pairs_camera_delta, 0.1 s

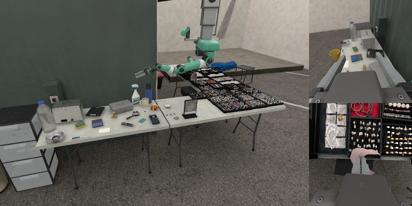R 614 -473 2801, 39 78 50, 21 46 -87, 2. L -182 -279 1838, -92 39 1, -18 -45 88, 80. Base. Camera 1814, 0 -89 -46

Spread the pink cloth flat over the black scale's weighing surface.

R: position x=+48 y=+3 z=-25 rotation rx=-0.3 ry=-9.1 rz=-6.3 grip=-2 | L: position x=+0 y=+0 z=+0
